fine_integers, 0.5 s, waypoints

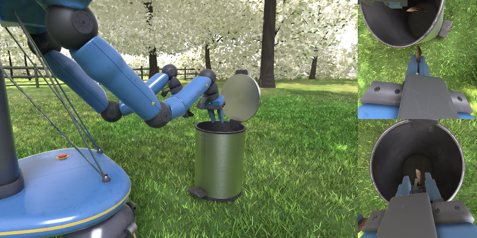R 725 -105 382, 42 7 -90, 29 -95 6, 34. L 631 13 400, 35 -15 -92, -93 -11 -34, 6. Camera -70 -820 610, 60 77 -21, 79 -62 0
72460,-10527,38232,-30233,-4740,-6888,3443,63057,1298,40004,-21835,20020,-5566,616

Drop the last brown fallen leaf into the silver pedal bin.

72507,-13271,40252,-30235,-4734,-6880,6423,66533,-2519,41185,-21863,20058,-5372,722
